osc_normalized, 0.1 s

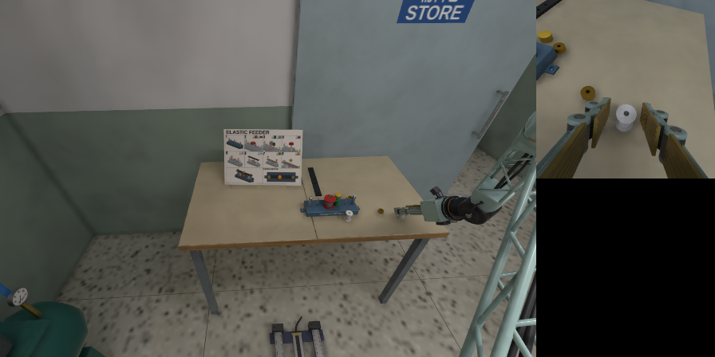R 800 -474 854, 67 12 -73, 17 -99 0, 52. Camera 65 205 1670, 78 -5 -63, -6 -100 0

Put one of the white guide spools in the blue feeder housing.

[0.000, 0.000, 0.000, 0.003, -0.001, 0.002, 0.69]
